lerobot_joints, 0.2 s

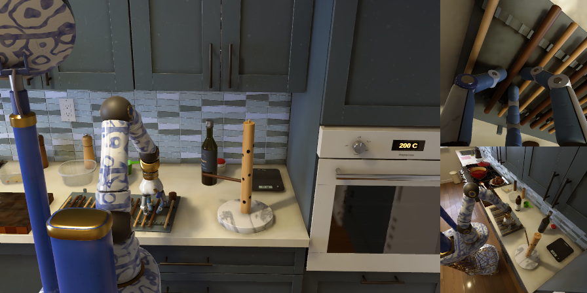R joints -8 22 -14 120 8 38 -102, 446 -24 30, 0 0 -100, -2 100 0, 25, tips 0 -21 147, 18 10 146, -18 10 147. Torso joints 575. Base. Camera -969 -372 906, 92 5 -38, 6 -100 1
{"j1.pos": -8.3, "j2.pos": 22.2, "j3.pos": -13.6, "j4.pos": 120.4, "j5.pos": 8.0, "j6.pos": 38.0, "j7.pos": -101.6, "grip.pos": 18, "thumb_x.pos": 0.0, "thumb_y.pos": -20.6, "thumb_z.pos": 146.6, "index_x.pos": 17.8, "index_y.pos": 10.3, "index_z.pos": 146.5, "middle_x.pos": -17.8, "middle_y.pos": 10.2, "middle_z.pos": 146.6, "t1.pos": 575.0, "forward.pos": 0.0, "left.pos": 0.0, "turn_left.pos": 0.0}

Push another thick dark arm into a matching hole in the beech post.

{"j1.pos": -8.2, "j2.pos": 22.4, "j3.pos": -13.5, "j4.pos": 120.5, "j5.pos": 8.0, "j6.pos": 37.6, "j7.pos": -101.8, "grip.pos": 12, "thumb_x.pos": 0.0, "thumb_y.pos": -15.6, "thumb_z.pos": 146.6, "index_x.pos": 13.8, "index_y.pos": 8.3, "index_z.pos": 146.5, "middle_x.pos": -13.8, "middle_y.pos": 8.2, "middle_z.pos": 146.6, "t1.pos": 575.0, "forward.pos": 0.0, "left.pos": 0.2, "turn_left.pos": 0.0}
